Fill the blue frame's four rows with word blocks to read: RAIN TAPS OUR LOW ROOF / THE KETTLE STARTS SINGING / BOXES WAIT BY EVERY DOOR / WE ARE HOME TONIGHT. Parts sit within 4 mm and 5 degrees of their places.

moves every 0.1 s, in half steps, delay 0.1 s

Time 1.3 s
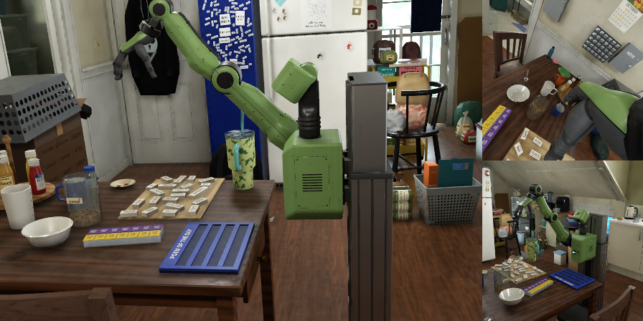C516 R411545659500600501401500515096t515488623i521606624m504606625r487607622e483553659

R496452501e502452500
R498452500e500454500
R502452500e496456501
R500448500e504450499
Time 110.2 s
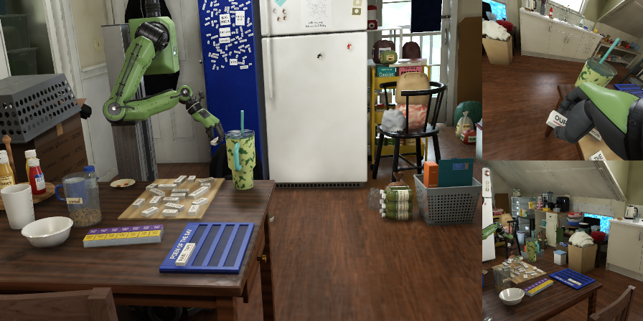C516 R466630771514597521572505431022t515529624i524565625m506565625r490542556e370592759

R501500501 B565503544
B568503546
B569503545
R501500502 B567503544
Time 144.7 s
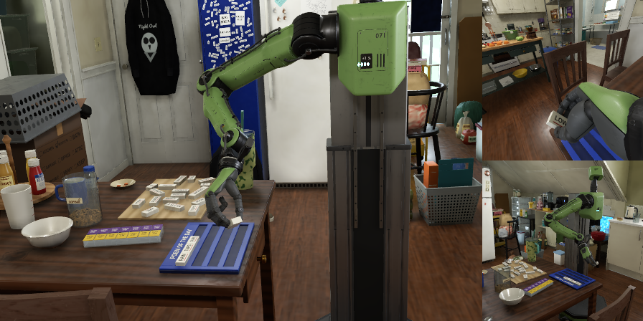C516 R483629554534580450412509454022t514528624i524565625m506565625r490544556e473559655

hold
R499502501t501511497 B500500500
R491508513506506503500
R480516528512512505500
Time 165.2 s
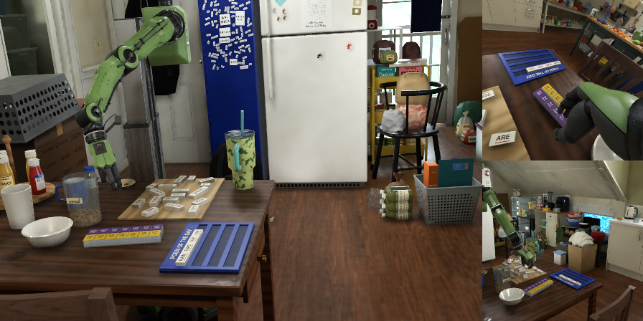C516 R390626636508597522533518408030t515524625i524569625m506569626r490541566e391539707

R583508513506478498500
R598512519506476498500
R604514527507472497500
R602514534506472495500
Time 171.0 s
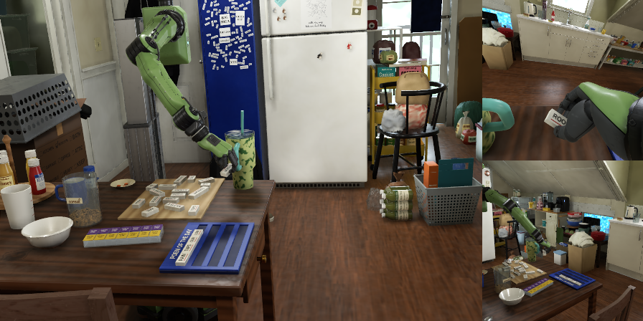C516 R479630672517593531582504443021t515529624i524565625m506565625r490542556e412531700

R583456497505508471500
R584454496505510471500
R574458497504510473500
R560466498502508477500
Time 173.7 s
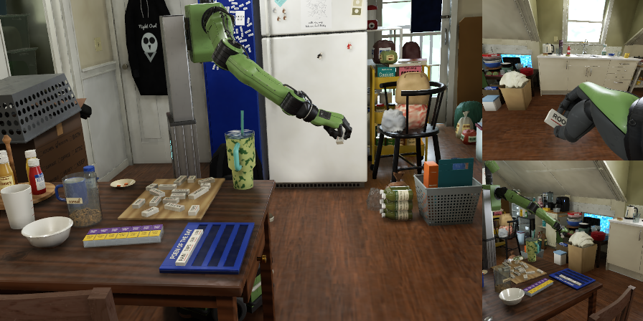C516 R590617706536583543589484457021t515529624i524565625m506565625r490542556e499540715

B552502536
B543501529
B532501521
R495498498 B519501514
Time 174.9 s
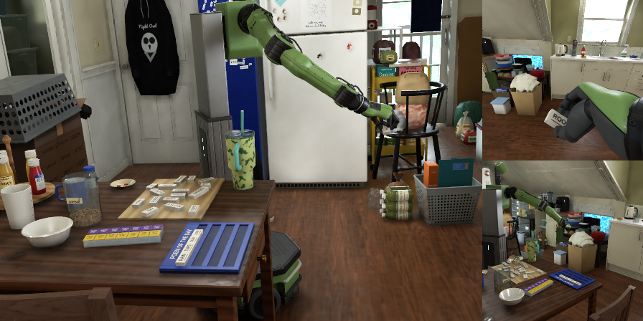C516 R626616722534583545591484461022t515529624i524565625m506565625r490543556e530540725

B538498448
B542498443
R502502499 B547497437
B551497433
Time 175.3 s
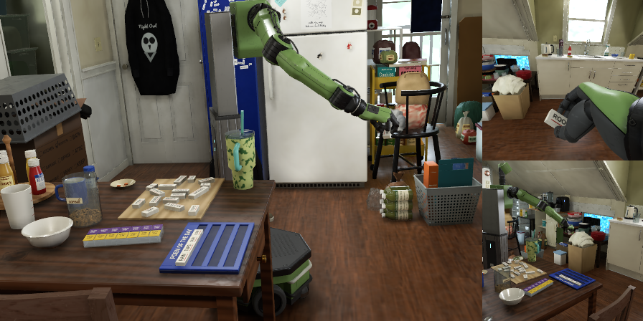C516 R622616706540583539584484449022t514529624i524565625m506565625r490543556e528540723

B554496428
B557496425
B560496421
B563495418
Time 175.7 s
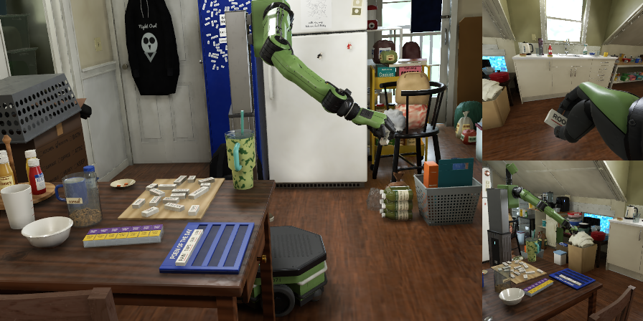C516 R612616683548583529571484431022t514529624i524565625m506565625r490543556e524540721

R501500499 B564495414
B566494413
B567494413
B569494411
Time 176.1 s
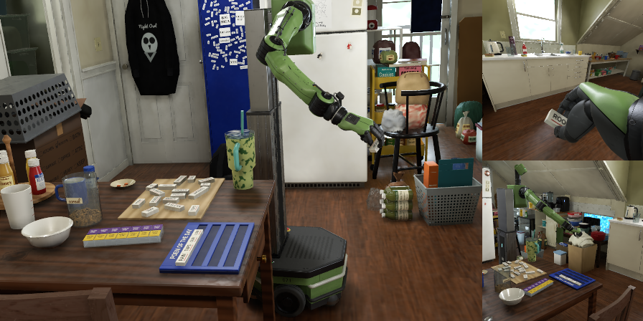C516 R599616664553583518554484418022t514529624i524565625m506565625r490543556e521540719

B569494412
B569494411
B568494411
B568494413
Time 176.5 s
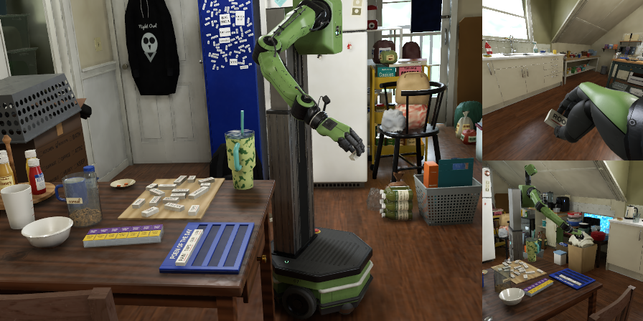C516 R578616645556583504531484406022t514529624i524565625m506565625r490543556e517540719

B566494415
Rt502512497m499493498 B565494417
B562494420
B560495423
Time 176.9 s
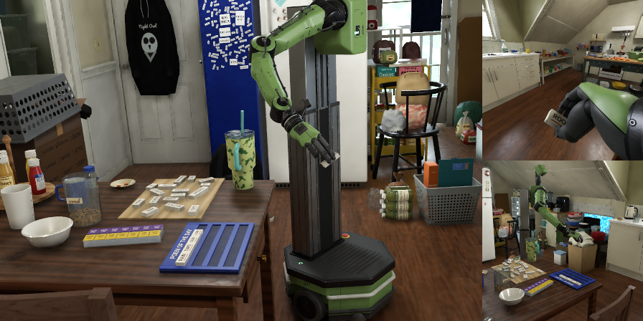C516 R554617633555583490507484402022t515529624i524565625m506565625r490543556e513540719

B557495427
B555495431
B552496435
B547496441
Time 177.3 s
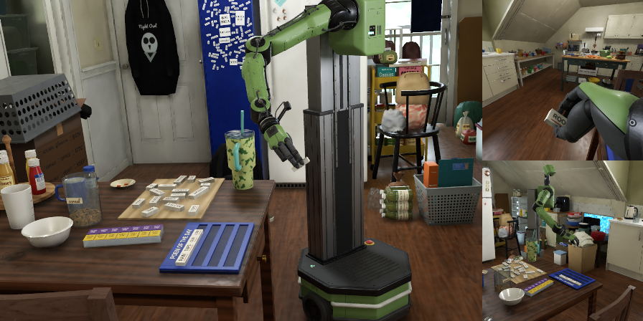C516 R530617627552583478485484402022t515529624i524565625m506565626r490543556e510540720

B543497446
R500498502 B539497452
B535498460
B529498465
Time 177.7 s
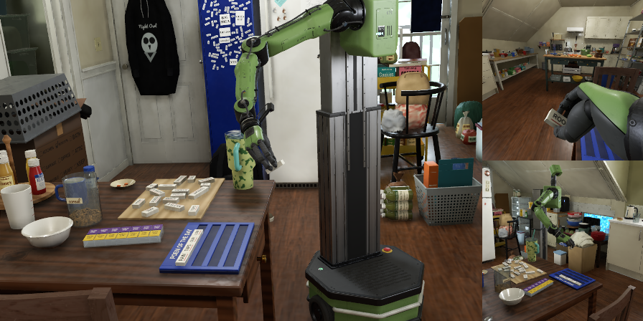C516 R512616626547583470469484406022t515529624i524565625m506565626r490543556e507540722

B524498473
R503498501 B519499478
B515499486
Rt500513497 B509499491
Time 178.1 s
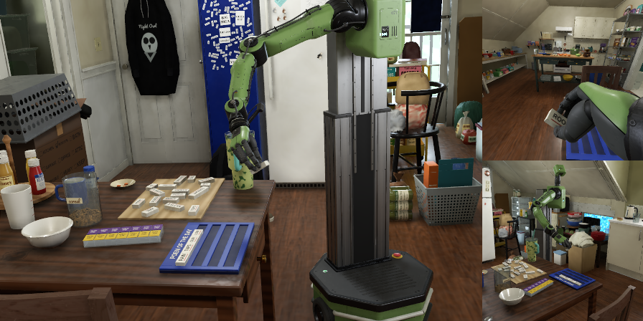C516 R502617627544583466460484410022t515529624i524565625m506565626r490543556e506540723

hold
hold
hold
hold
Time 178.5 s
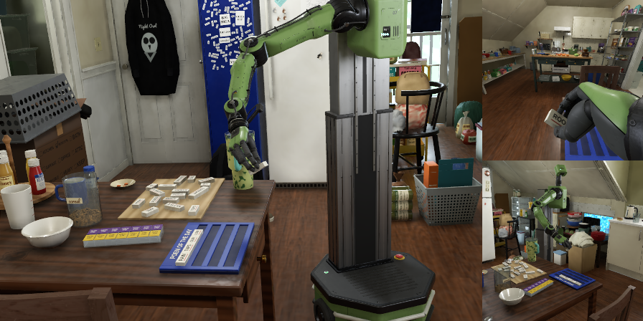C516 R501616626544583465459484410022t515529624i524565625m506565626r490543556e506540721

R502500499
hold
hold
hold
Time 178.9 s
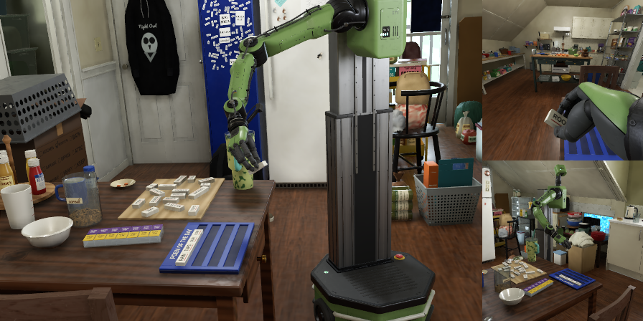C516 R501616626544583465459484410022t515529624i524565625m506565626r490543556e506540722

hold
hold
hold
B502500499
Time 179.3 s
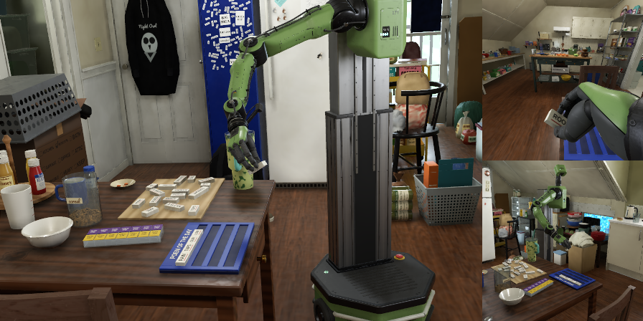C516 R500616627544583465459484410022t515529624i524565625m506565626r490543556e506540722

B509500494
B520500487
B532500482
B543500481
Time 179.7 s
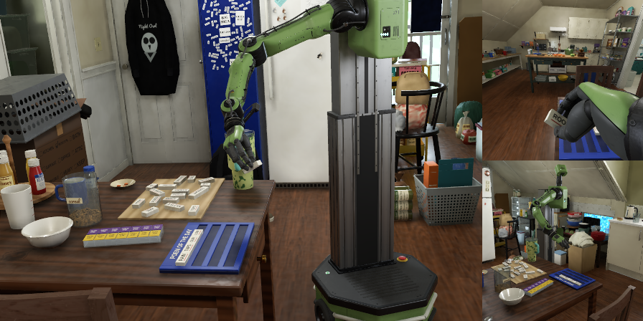C516 R496616628542583463455483412022t515529624i524565625m506565626r490543556e505540723

B552500475
R500502496 B559499467
B564499461
B568499458
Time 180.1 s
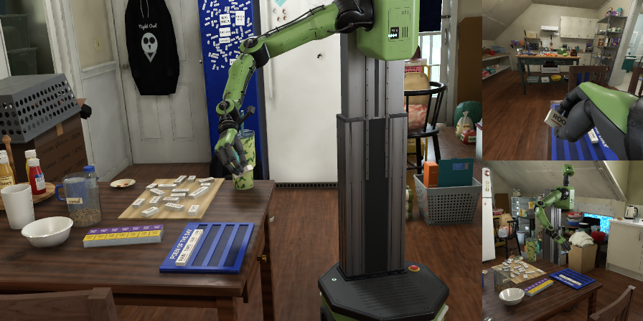C516 R488616618538583459447484417022t515529624i524565625m506565626r490543556e507540713

B570499456
B571498454
R500500500 B568498454
B563499457
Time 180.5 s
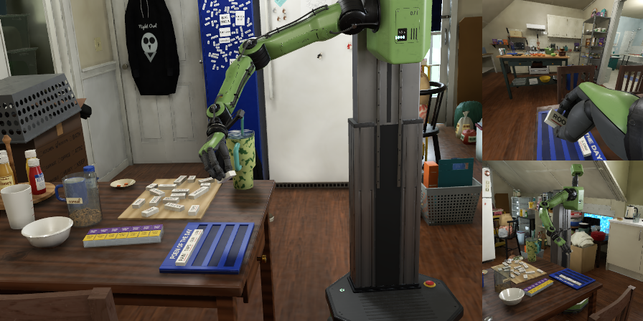C516 R476616608533583455437484424022t515529624i524565625m506565626r490543556e506540700

B557499461
B550499465
B541499470
R501498501 B530500478
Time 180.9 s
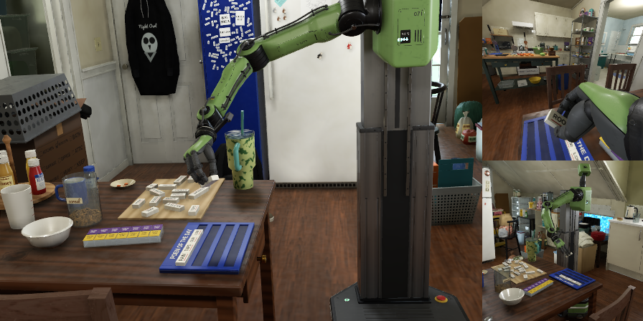C516 R465617602528583452429484431022t515529624i524565625m506565626r490543556e505540690

B518500487
R504496501
hold
R503498503
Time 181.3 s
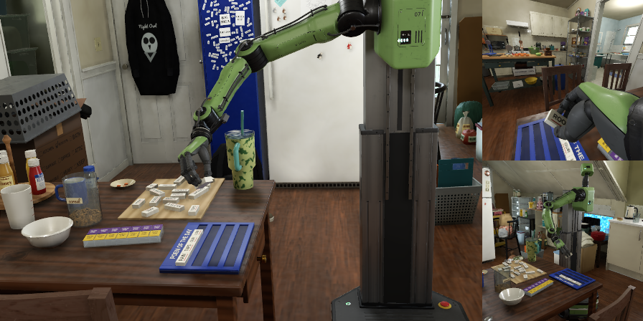C516 R462616600527583451427484433022t515529624i524565625m506565626r490543556e504540686

hold
hold
hold
hold
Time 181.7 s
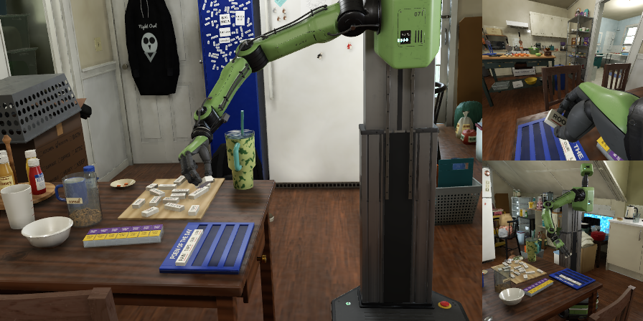C516 R462617600527583451427484434022t515529624i524565625m506565626r490543556e504540687

hold
R492504500502508504500
R479512499503516508500
R467518499505526513500
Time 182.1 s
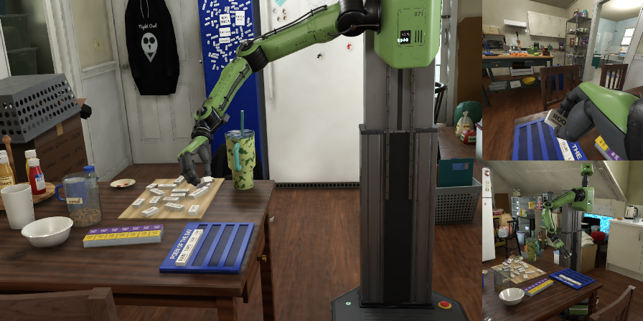C516 R461617601523584450425483436022t515529624i524565625m506565626r490543556e504540687

R462522502506530517500
R463524506507532515500
R466524509509534514500
R469524512510534513500
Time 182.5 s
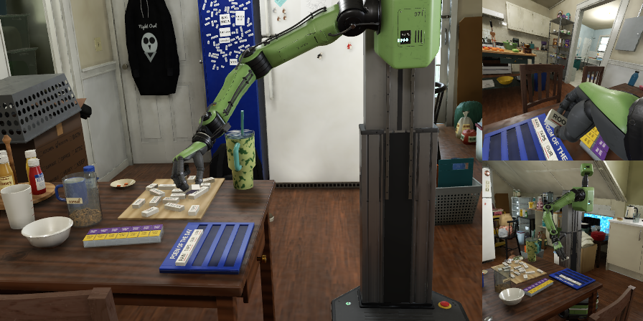C516 R452622602504587451415477452022t515529624i524565625m506565626r490543556e507546687

R473524516513534512500
R479524519513534510500
R483526520514534508500
R489528523516534507500
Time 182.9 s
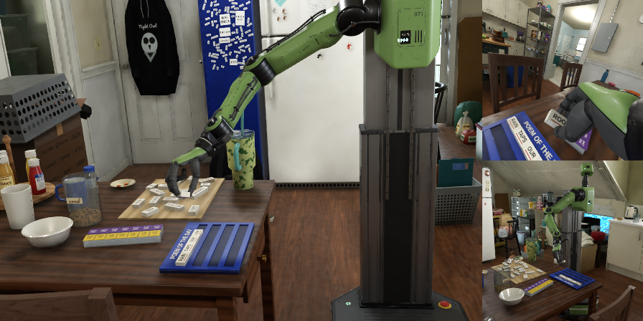C516 R447627606487591460408474472022t515529624i524565625m506565626r490543556e510553686

R495528526517534502500
R502530527518534501500
R506532528518532498500
R513536527518530495500
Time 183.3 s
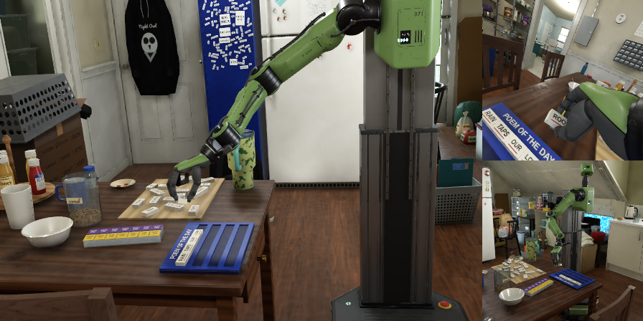C516 R445634611477594476404475491022t515529624i524565625m506565626r490543556e514560683

R522540526520530494500
R530546523521530490500
R536552520521528487500
R534554513517520486500
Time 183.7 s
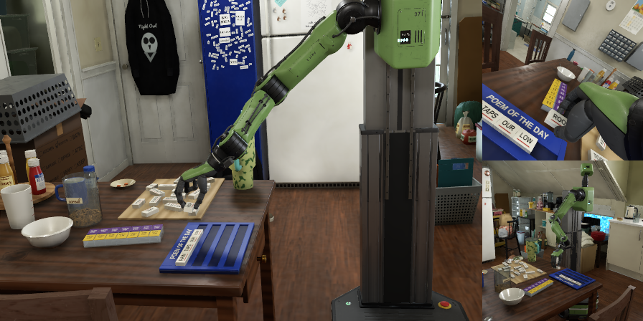C516 R450642617480598494402481509022t515529624i524565625m506565626r490543556e519568678

R528552508511512486500
R518542504504506490500
R511530503501502493500
R504514501
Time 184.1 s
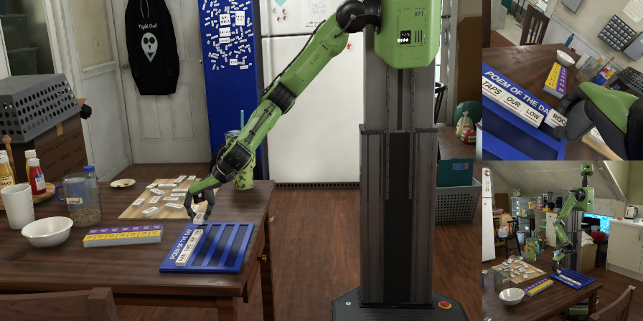C516 R456652619489599502402488516022t515529624i524565625m506565626r490543556e524575670

R503504500
hold
hold
R500508500
R499516501500498497500
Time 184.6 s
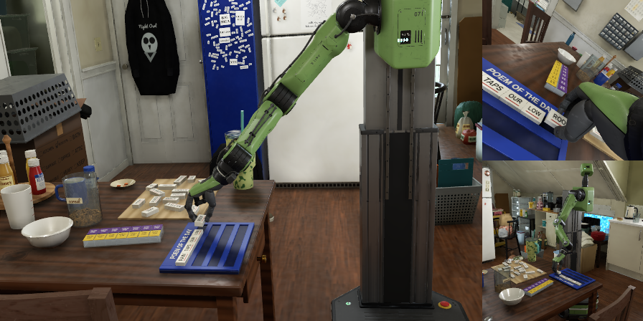C516 R456654619489599502402489515022t515529624i524565625m506565626r490543556e525575670

R499518501
R499510499499498499500
R500504497
R500502497
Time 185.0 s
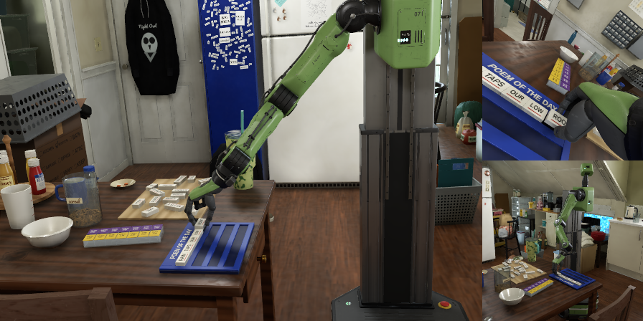C516 R456657619491600501401491514022t515529624i524565625m506565626r490543556e525576668

R498502496
R498500493
R500502494500500500500
R501504499
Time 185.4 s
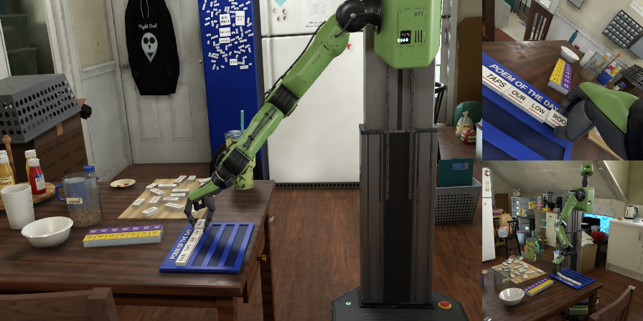C516 R456657618492600501401491514022t514529624i524565625m506565626r490543556e525576666

R500504500500500500500
R500504500
hold
R501502499500500500500
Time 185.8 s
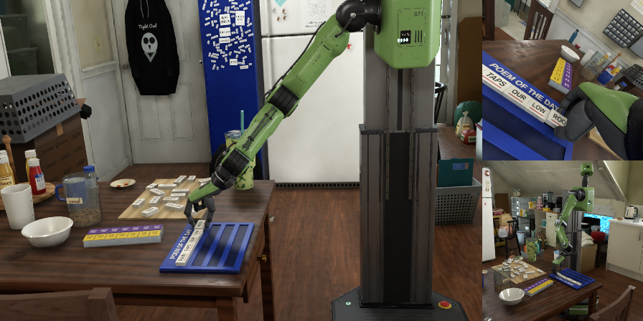C516 R456658619492600501401492514022t514529624i524565625m506565626r490543556e526576666

hold
R504502498
hold
hold
R501500501500500500500
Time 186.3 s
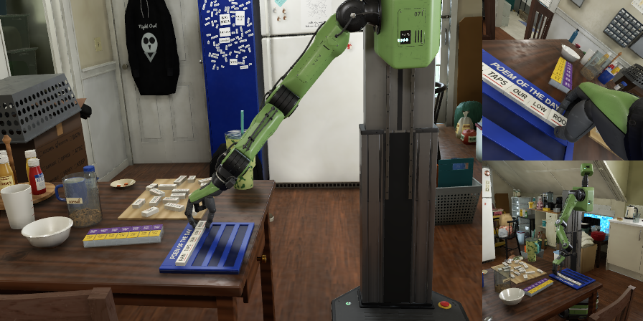C516 R456658618492600501401492514022t515529624i524565625m506565626r490543556e526577666

hold
hold
Rt501512497i499493498m501493497
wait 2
Rt500506499i499497499m499496499
Rt499500500i500501500m499500500
Rt500499500i500502500m499502500
Rt500497500i500503500m500503500
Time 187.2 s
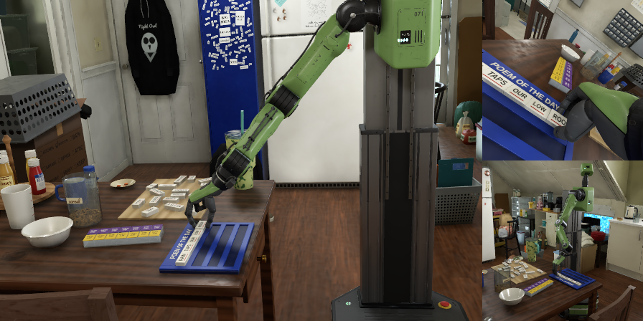C516 R456658619492600501401492514023t515528625i524566625m506565626r490543556e526577666

R500502500t500497500i500503500m500503500
Rt500497500
Rt500497500i500499500
Rt500496500i500499500
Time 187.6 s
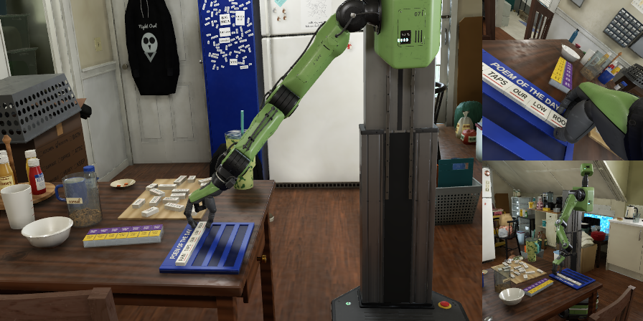C516 R456658618492600501401492514028t514527624i524570625m506569626r490543556e526577665

hold
R501500501
Rt501496501
Rt501496501
hold
R501498501
R501494501
R499484501500500503500
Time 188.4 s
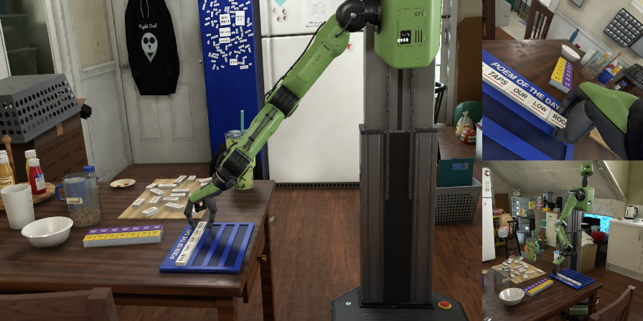C516 R457658618492600501401492514031t515523625i524569625m506569626r490543556e526577666

R499472501502500504500t499500500
R500462500503500506500t500501500r500499503
R501452499503500508500t500502500r500499505
R503434494504500510500r500499505
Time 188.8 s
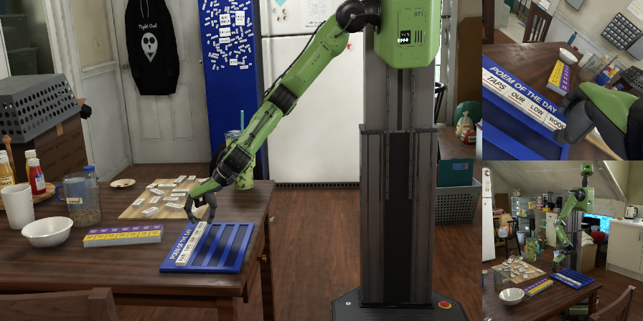C516 R456653619490599502402489514032t515522625i524569625m506569626r490543557e525575669

R505414491507498513500r500499505
R528418482509492511500r500499504
R563444477506480506500i500501500r500498504
R594478477503472497500
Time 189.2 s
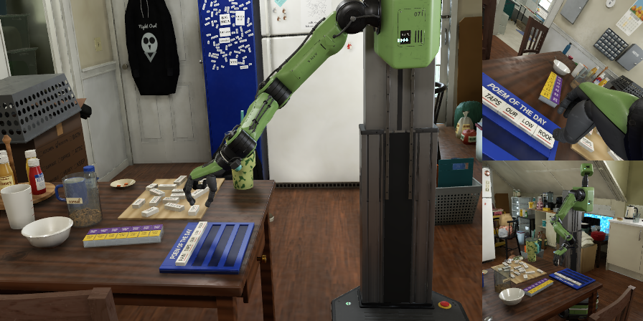C516 R458638617482598506402481511030t515524625i524569625m506569626r490541563e520570676

R606506482498470490500
R607524486497470486500
R607532489494470483500
R609532493493472482500
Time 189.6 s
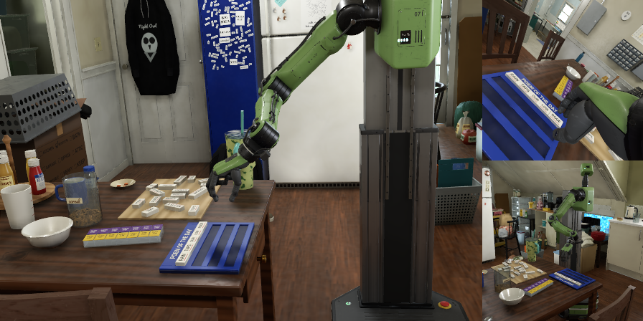C516 R478637613485599502401486491031t515524625i524570625m506569626r490540566e522570685

R610532498490472482500
R610528500488474480500
R610524503488476480500
R610520506488478480500
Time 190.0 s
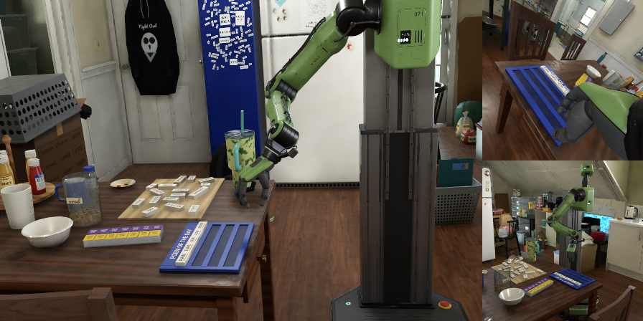C516 R500642612498600494404497472031t515524625i524570625m506569626r490540566e528573694

R611516509487478479500
R612508510484478479500
R613502512483480478500
R612494513483482478500
